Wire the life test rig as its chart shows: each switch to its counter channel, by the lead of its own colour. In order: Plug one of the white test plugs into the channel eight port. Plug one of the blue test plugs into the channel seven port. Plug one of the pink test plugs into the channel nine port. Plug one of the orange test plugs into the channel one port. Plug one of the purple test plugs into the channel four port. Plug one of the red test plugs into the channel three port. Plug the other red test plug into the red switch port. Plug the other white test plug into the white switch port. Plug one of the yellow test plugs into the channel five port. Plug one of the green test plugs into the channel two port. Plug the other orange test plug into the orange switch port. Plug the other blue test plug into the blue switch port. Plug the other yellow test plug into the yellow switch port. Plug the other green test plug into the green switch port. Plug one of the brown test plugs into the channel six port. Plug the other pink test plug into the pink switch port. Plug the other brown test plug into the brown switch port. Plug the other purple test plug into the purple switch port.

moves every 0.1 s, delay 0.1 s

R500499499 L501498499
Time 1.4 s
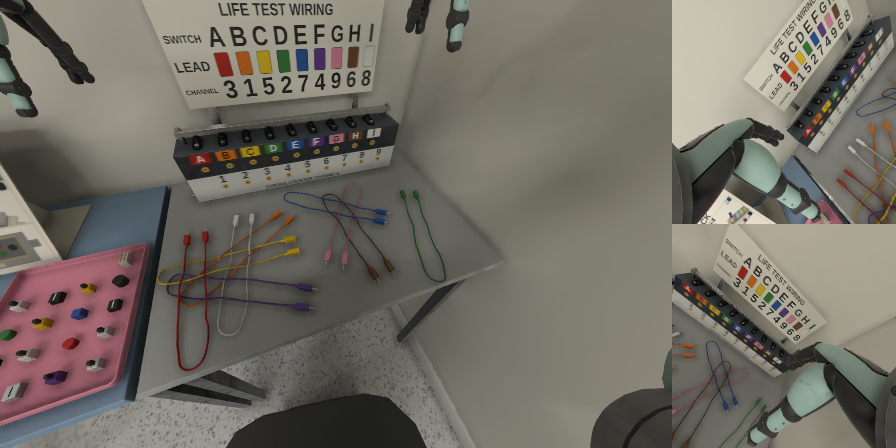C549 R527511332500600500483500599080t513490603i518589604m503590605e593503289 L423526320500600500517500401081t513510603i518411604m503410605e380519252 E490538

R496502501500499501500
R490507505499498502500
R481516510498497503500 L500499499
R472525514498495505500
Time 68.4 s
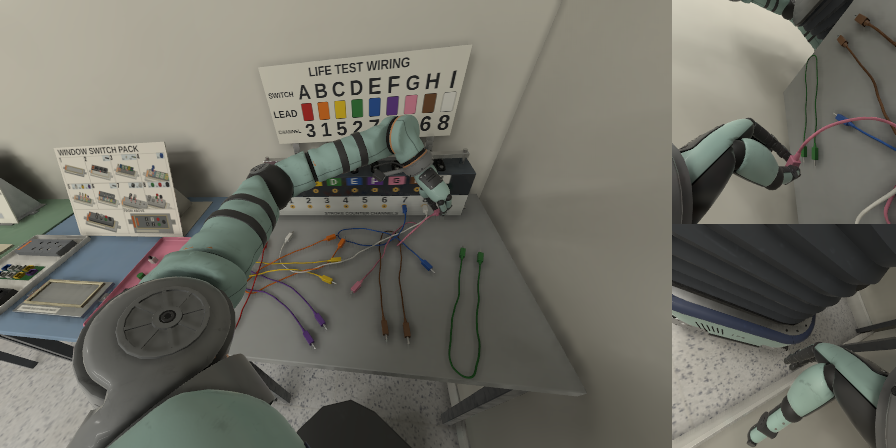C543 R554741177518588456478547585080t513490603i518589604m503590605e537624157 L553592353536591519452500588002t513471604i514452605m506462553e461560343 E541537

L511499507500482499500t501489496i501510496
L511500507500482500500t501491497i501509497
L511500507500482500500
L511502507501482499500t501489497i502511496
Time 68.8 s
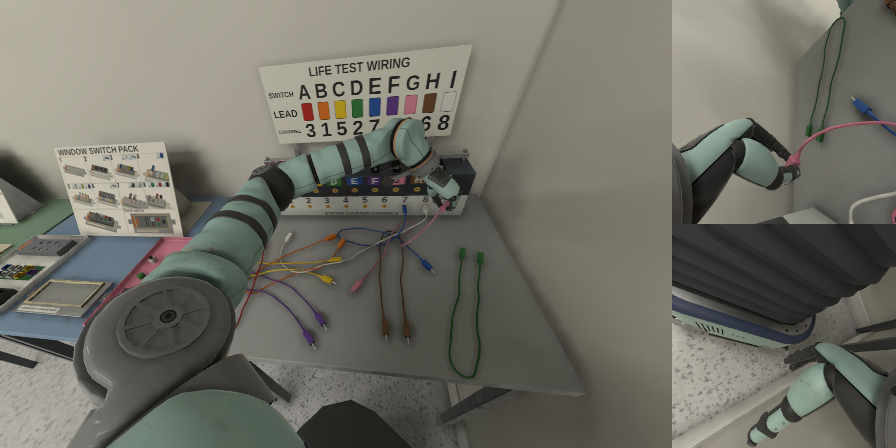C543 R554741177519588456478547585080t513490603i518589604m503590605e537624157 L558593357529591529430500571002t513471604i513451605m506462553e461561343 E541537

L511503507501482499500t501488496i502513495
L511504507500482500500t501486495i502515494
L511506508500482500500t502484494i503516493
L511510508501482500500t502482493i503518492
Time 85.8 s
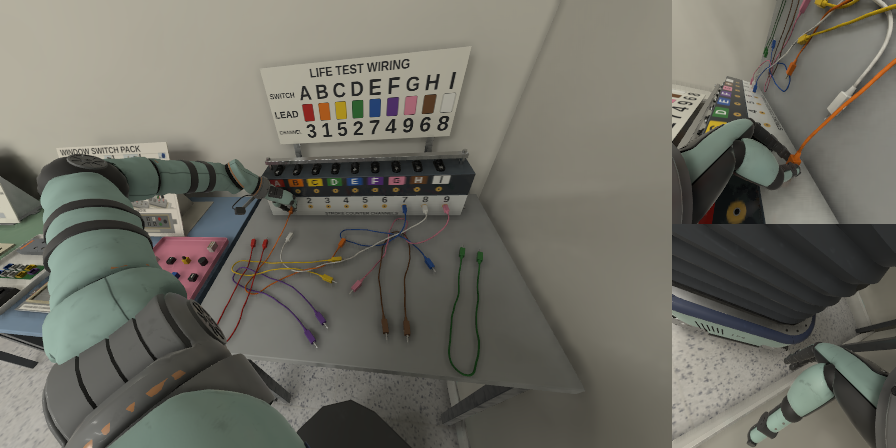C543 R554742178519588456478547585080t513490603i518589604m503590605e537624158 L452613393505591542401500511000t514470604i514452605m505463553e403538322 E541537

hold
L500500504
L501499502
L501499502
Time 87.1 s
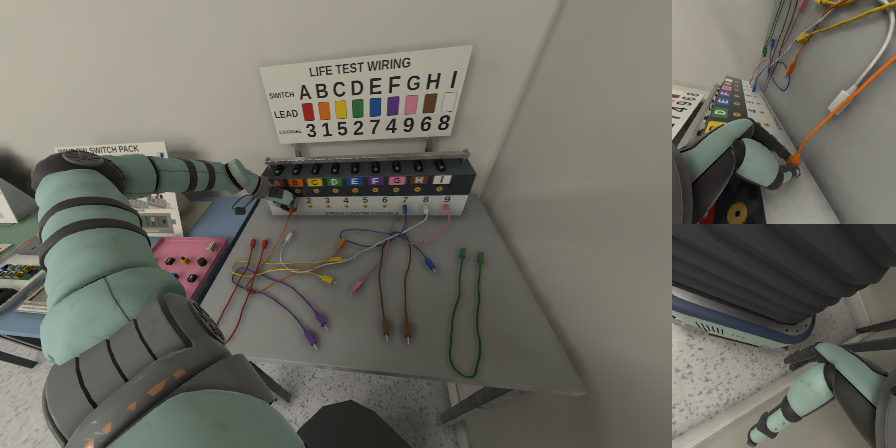C543 R554741177519588456478547585080t513490603i518589604m503590605e538624157 L452613392504591542401500511001t513471604i514452606m505463553e403536320 E541537

Lt501501500i500498500
Lt500502499i500498499
Lt500505499i500495499m500500501
Lt499507500i499493500m500502503
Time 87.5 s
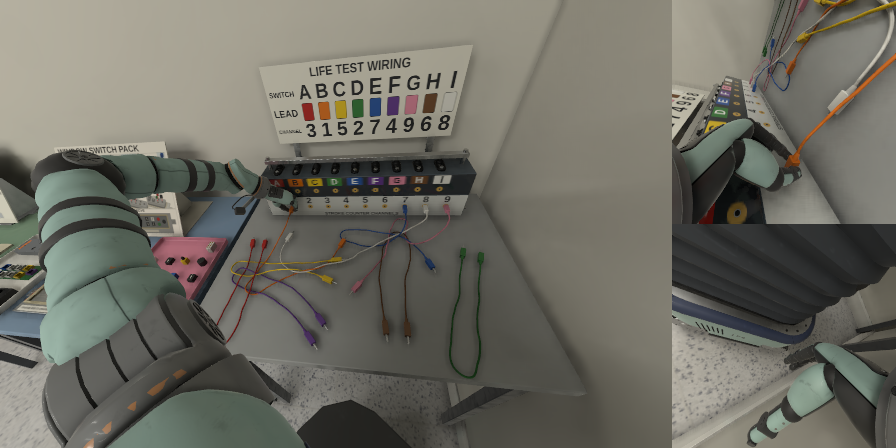C543 R554741177519588456478547585080t513490603i518589604m503590605e538624157 L452613391504591542401500511005t514473604i514449605m505463553e403536320 E541537

Lt499504501i499495500m500501506
hold
L500497498m500500505
L500489493500501500500m500500504
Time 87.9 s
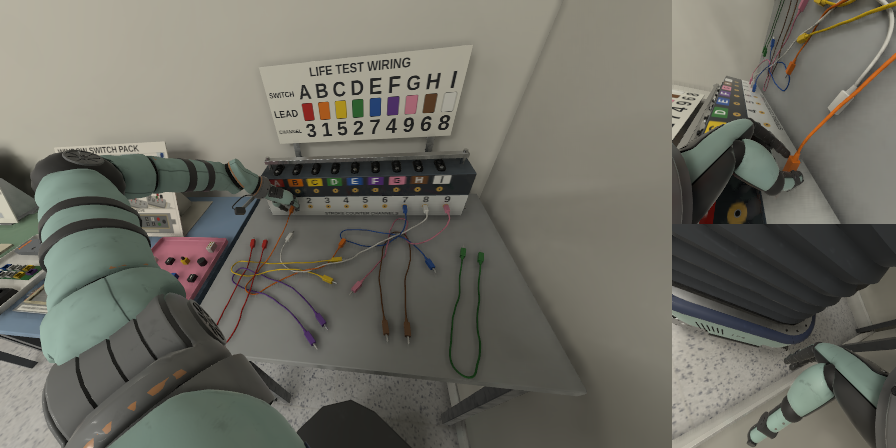C543 R554741177519588456478547585080t513490603i518589604m503590605e538624157 L452613391504591542401500511012t513478604i513443605m505464558e403536320 E541537

L500482487500503500500m500499503
L501484480499509500500m500500502
L502490476498515500500m500499501
L503496476498518500500
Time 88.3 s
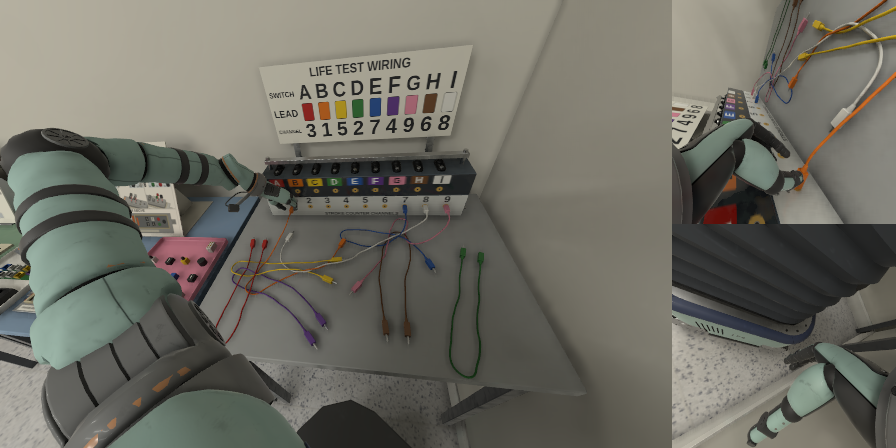C543 R554741177519588456478547585080t513490603i518589604m503590605e538624157 L452608385508591541402499520012t513478604i513443605m505464562e405528318 E541537

L503499478498519500500t500497500i500502500
L503500479497518501500t500495500i500504500
L503500479497518501500
L503499478498518501500t500496500i500504500
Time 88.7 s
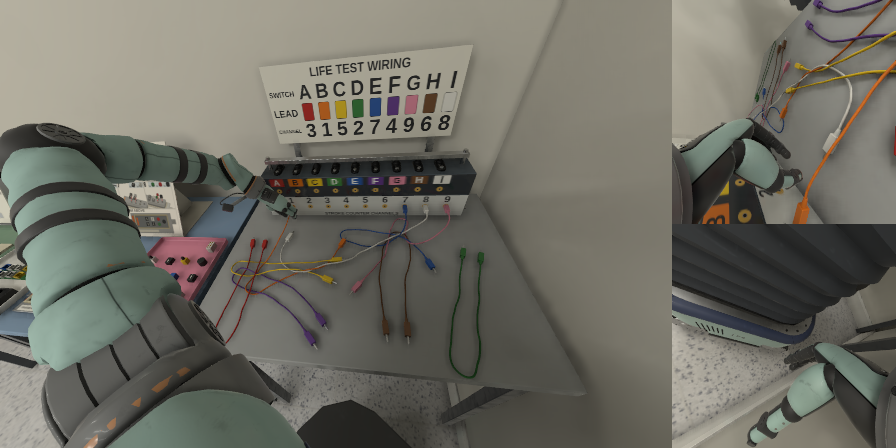C543 R554741177519588456478547585080t513490603i518589604m503590605e538624157 L454608376518592535411500546008t513475604i513445605m505463562e405526317 E541537

L504499478498518501500t500497500i500504500
L504499479498519501500t500497499i500503499
L503500479498518501500t501484495i502515495m500500498
L503500479498518502500t500497499i500503499m500501500
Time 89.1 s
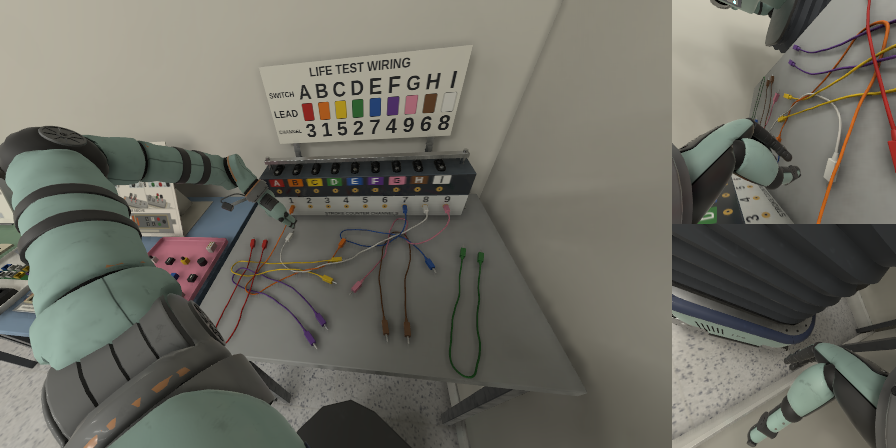C543 R554741177519588456478547585080t513490603i518589604m503590605e538624157 L456608367525593526427500569001t513471604i513450605m505463562e405527318 E541537

L504499479499518502500t501487495i502513495m500500499
L504499479499518502500t499506502i499495502m500500501
L504499479498518502500t500500501i500499500
L504499479498518502500t500502501i500497501m500500498
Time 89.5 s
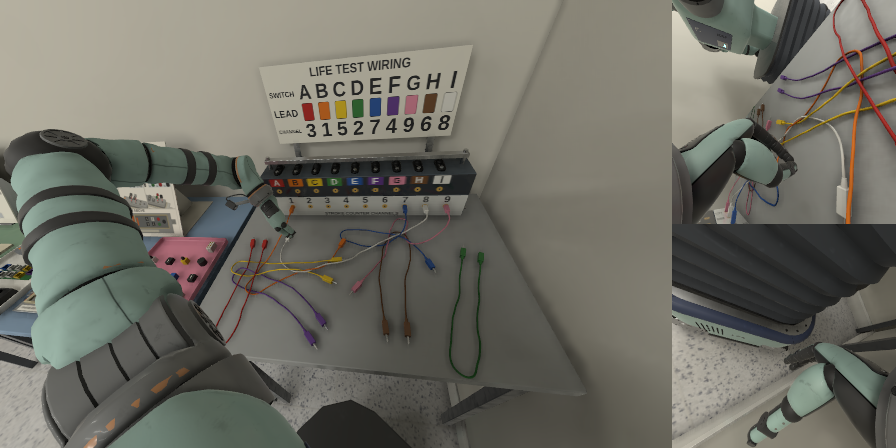C543 R554741177519588456478547585080t513490603i518589604m503590605e538624157 L457609358528594517449500586000t513466603i514454604m506463562e405529318 E541537

L505499479499518502500t500504501i499497501m500500501
L505499479499518501500
L504499479499518502500
L504499479500518502500
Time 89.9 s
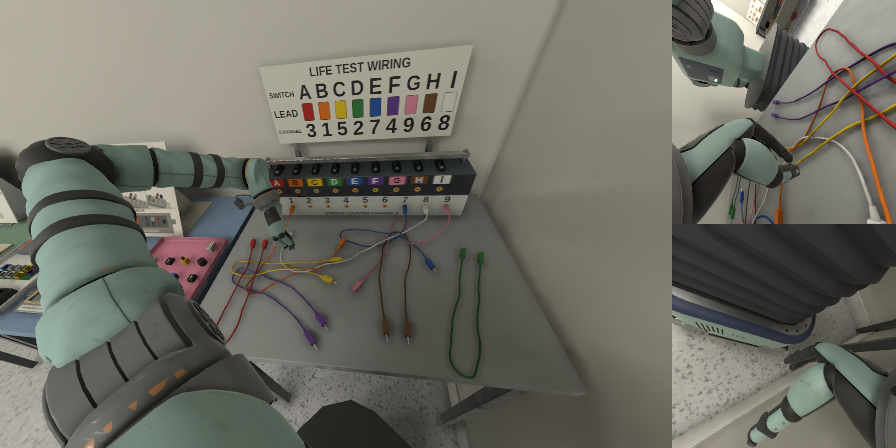C543 R554741177519588456478547585080t513490603i518589604m503590605e538624157 L459610349530595508474500597000t513470604i513451605m506463562e404532319 E541537

L504500479500518502500
L505501479499518502500
L505503480499517502500
L503505485500512502500
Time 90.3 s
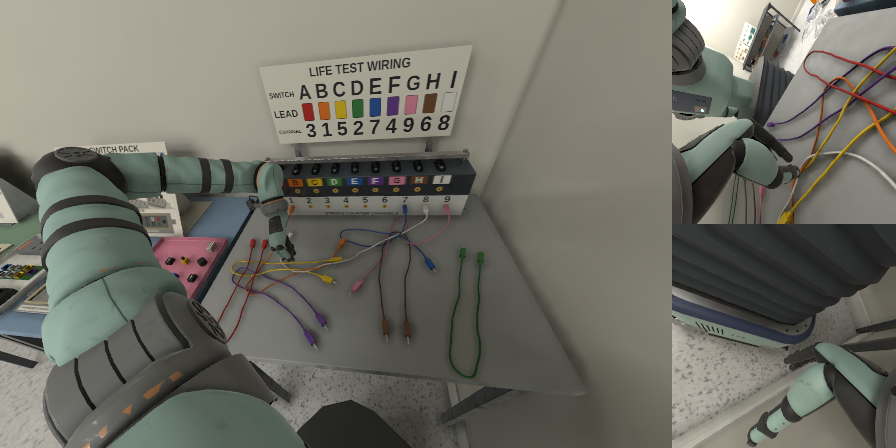C543 R554741177519588456478547585080t513490603i518589604m503590605e538624157 L461611340528596499502500600001t513471604i513451605m506463563e404536320 E541537

L502508490500507501500
L501507494500504500500
L500504497
L500501499
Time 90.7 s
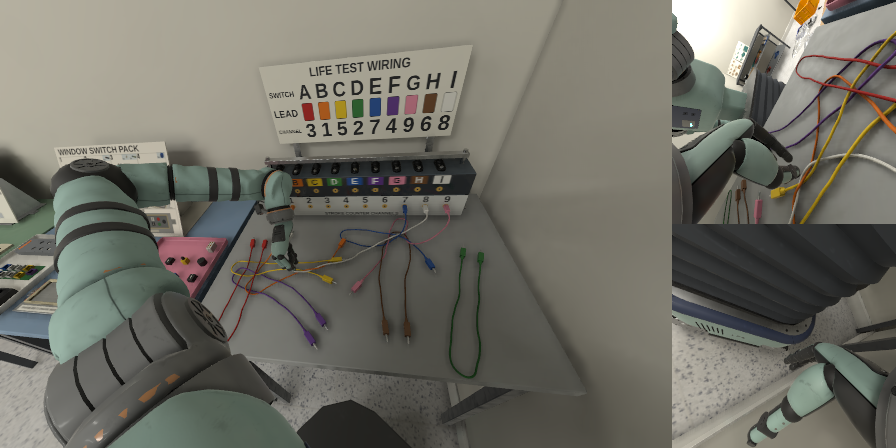C543 R554741177519588456478547585080t513490603i518589604m503590605e538624157 L462614336526596497512500599001t513471604i513451605m506463563e404541322 E541537

hold
hold
hold
L500506498
L501512497
